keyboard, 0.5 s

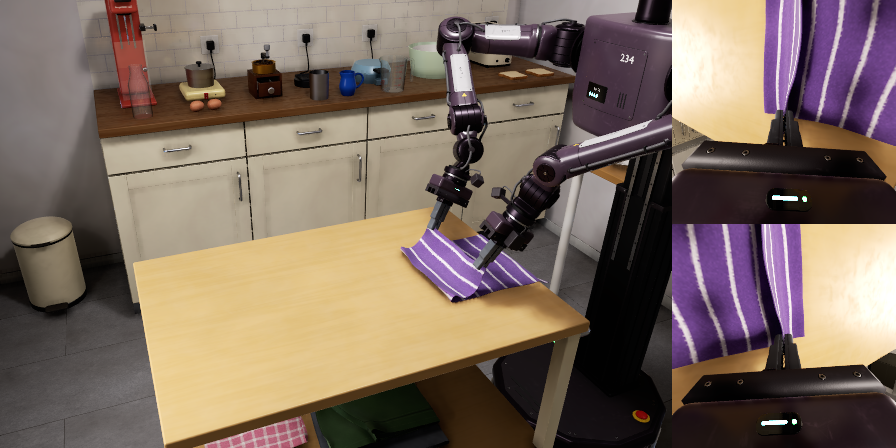R 250 703 1319, -40 85 -34, -80 -50 -33, 2. L 329 702 1132, -51 86 -4, 81 50 32, 2. Base. Camera 1597, 0 47 88, 100 0 0

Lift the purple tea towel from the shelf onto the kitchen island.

R> d34 f39 w12 k4 j12 z3 L> d33 f39 w14 k5 q1 j11 x2
